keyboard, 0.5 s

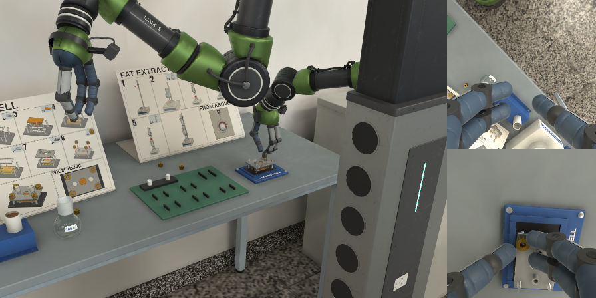R 143 618 1417, 2 100 0, 70 -1 -71, 11, tips 0 -14 145, 12 13 147, -12 14 146. L -262 312 876, 0 100 0, -23 0 -97, 19, tips 0 19 146, 12 -17 146, -12 -17 146. Base. Camera 681, 1 40 92, 100 -2 0

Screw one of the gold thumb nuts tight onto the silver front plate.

R> f6 q2 x11 thumb 0 6 0 index 0 -8 0 middle 0 -7 0
